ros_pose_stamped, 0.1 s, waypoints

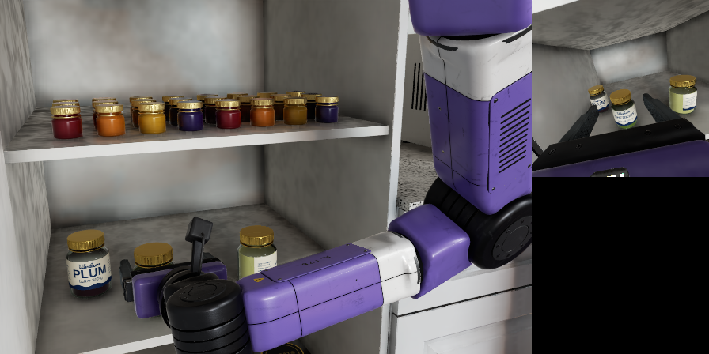R 457 -384 118, 2 -99 -16, -100 -2 0, 95. Camera 551 274 412, -35 -90 -25, -93 36 -1
pose: {position: {x: 0.4575, y: -0.3839, z: 0.1177}, orientation: {x: 0.543, y: -0.534, z: 0.462, w: 0.456}}
gripper: {position: 0.0951}

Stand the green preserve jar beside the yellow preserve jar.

pose: {position: {x: 0.4570, y: -0.3841, z: 0.1177}, orientation: {x: 0.542, y: -0.537, z: 0.457, w: 0.458}}
